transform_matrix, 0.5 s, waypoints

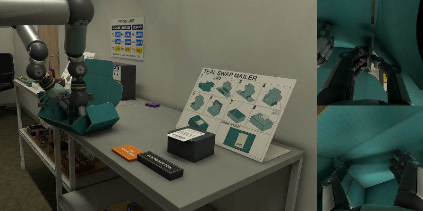R 516 -7 19, 1 0 -100, 16 99 0, 99, tips 0 -59 145, 23 63 147, 0 58 146, -23 58 146. L 535 150 49, 61 7 -79, -19 98 -5, 0, tips 0 8 144, 23 -8 147, 0 -6 147, -23 -5 145. Base. Camera 82 -1060 367, 61 76 -22, 78 -62 4
right matrix: -0.987 0.159 0.013 0.516 0.159 0.987 0.002 -0.007 -0.013 0.004 -1.000 0.019; gripper: 0.099; thumb: 0.000 -0.059 0.145; index: 0.023 0.063 0.147; middle: 0.000 0.058 0.146; ring: -0.023 0.058 0.146
left matrix: -0.771 -0.191 0.607 0.535 -0.184 0.980 0.074 0.150 -0.609 -0.055 -0.791 0.049; gripper: 0.000; thumb: 0.000 0.008 0.144; index: 0.023 -0.008 0.147; middle: 0.000 -0.006 0.147; ring: -0.023 -0.005 0.145
base: 0.000 0.000 0.000

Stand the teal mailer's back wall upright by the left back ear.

right matrix: -0.933 0.360 0.010 0.523 0.360 0.933 0.017 -0.011 -0.003 0.019 -1.000 0.011; gripper: 0.096; thumb: 0.000 -0.058 0.145; index: 0.023 0.058 0.146; middle: 0.000 0.057 0.147
left matrix: -0.800 0.009 0.599 0.577 -0.020 0.999 -0.042 0.142 -0.599 -0.046 -0.799 0.040; thumb: 0.000 -0.019 0.127; index: 0.023 0.009 0.139; middle: 0.000 0.012 0.138; ring: -0.023 0.008 0.139
